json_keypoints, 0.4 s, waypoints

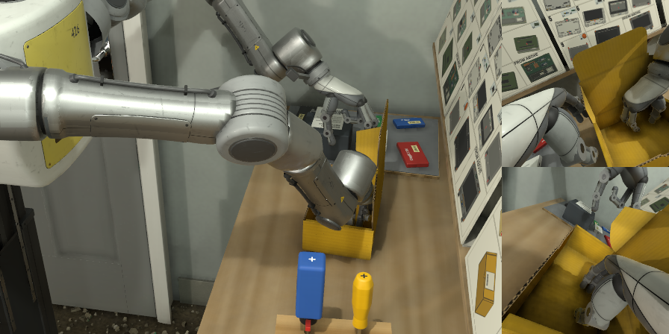R 609 234 19, 0 0 -100, 22 97 0, 36, tips 14 25 134, 26 77 136, 6 76 136, -11 44 71. L 583 391 146, 12 -25 -96, -99 3 -13, 56, tips 13 -15 134, 25 -88 136, 7 -86 135, -11 -43 71. Base. Camera 612 -914 880, -16 83 -53, 98 18 -1
{"right": {"points": [608.9, 234.2, 138.7, 602.9, 207.3, 18.6, 615.4, 261.5, 18.8], "thumb": [14.3, 24.8, 134.0], "index": [25.6, 76.7, 135.6], "middle": [6.5, 76.4, 135.5], "ring": [-10.6, 43.9, 71.2]}, "left": {"points": [568.4, 421.0, 261.1, 545.2, 391.8, 141.0, 620.0, 389.4, 150.8], "thumb": [12.8, -15.5, 133.9], "index": [25.2, -88.3, 135.5], "middle": [6.9, -86.1, 135.4], "ring": [-10.7, -43.5, 71.2]}, "base": [0.0, 0.0, 0.000]}

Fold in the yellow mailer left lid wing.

{"right": {"points": [609.6, 233.2, 125.7, 601.3, 200.1, 6.3, 615.9, 262.2, 5.1], "thumb": [14.3, 23.6, 134.9], "index": [26.5, 86.0, 137.2], "middle": [6.4, 81.3, 137.4], "ring": [-10.6, 43.9, 71.3]}, "left": {"points": [570.6, 372.9, 251.8, 561.2, 341.3, 130.8, 631.9, 340.8, 147.2], "thumb": [12.6, -15.8, 133.8], "index": [25.3, -82.8, 135.5], "middle": [7.1, -85.9, 135.2], "ring": [-10.8, -43.6, 70.6]}, "base": [-0.2, 0.2, 0.000]}
